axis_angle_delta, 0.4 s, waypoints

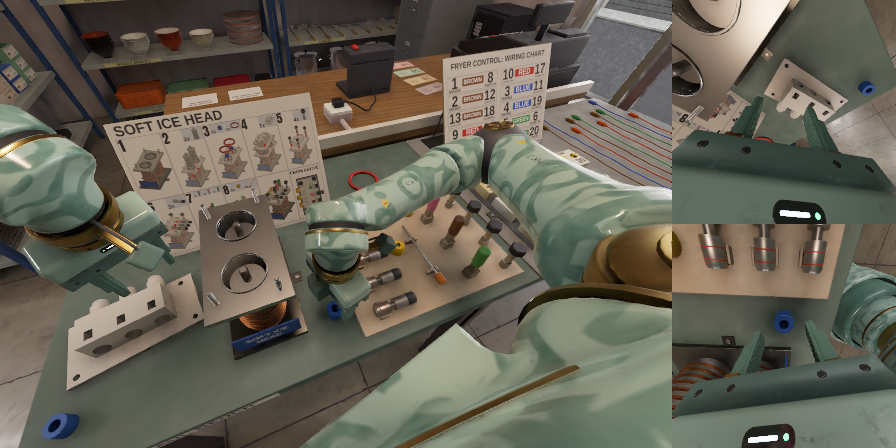R 320 -152 59, 0 0 -100, -100 -6 0, 57. L 462 91 185, 17 5 -98, -31 95 0, 57. Base. Camera 150 -42 517, 54 -35 -76, -54 -84 0

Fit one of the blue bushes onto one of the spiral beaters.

right position: 0.0 0.0 0.0
left position: -3.8 13.6 -7.7; rotation: -0.29 0.96 0.03 5.9
base: 0.0 0.0 0.0
